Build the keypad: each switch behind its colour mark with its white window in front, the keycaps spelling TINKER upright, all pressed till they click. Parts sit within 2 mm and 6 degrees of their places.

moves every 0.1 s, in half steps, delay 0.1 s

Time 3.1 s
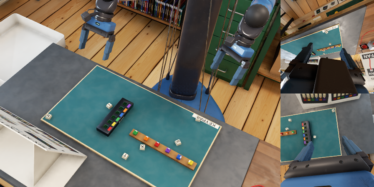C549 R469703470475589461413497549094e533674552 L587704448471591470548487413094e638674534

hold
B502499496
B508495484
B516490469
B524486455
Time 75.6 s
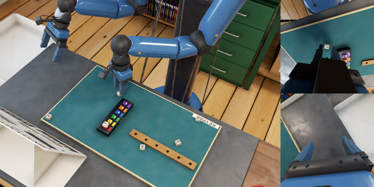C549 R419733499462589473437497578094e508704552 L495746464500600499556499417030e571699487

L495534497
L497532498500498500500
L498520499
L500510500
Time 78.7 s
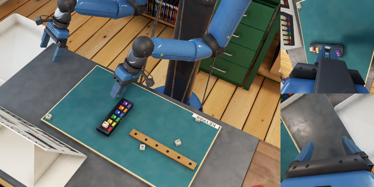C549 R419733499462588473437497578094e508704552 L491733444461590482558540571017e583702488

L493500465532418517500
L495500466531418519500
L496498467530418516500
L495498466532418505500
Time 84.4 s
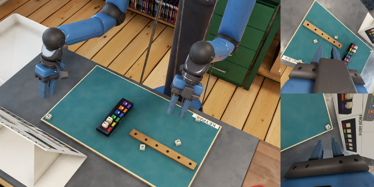C549 R427734441483596477445471422030e485696522 L546718413473587459404477515030e599704496

R508526456535460481500 L557488487501482498500
R506536471525472485500 L539492493501488498500
R502544485515486490500 L523494497500492500500
R502540497508494495500 L512496500
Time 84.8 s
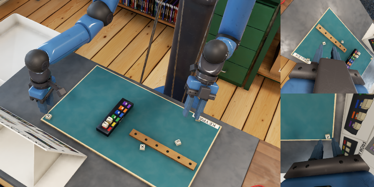C549 R428741432499600498467498406030e474682501 L556715411478588457403478505030e600704498

R502530501
R502518501
hold
hold
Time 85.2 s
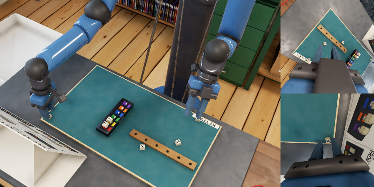C549 R429747432500600500468500405030e472678498 L557715411478588457403478503030e600704498

hold
R497514498
R494528499
R496528500
R498520499
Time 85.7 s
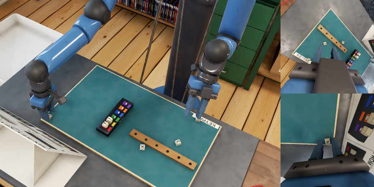C549 R428750432500600500468500405030e471677498 L557715411478588457403478503030e600704498

hold
hold
R502500501500500500470
hold
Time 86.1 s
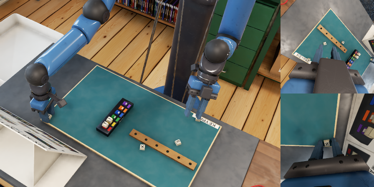C549 R428752432500600500468500405030e471676497 L557715411478588457403478503030e600704498

hold
hold
hold
hold
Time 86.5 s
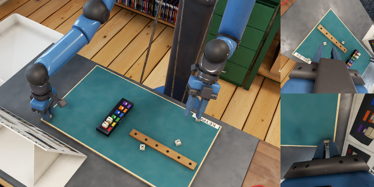C549 R428753432500600500468500405017e471676497 L557715411478588457403478503030e600704498

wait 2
R500480500
R500458500497500501500
R505446499489498507500
R512440500481494512500
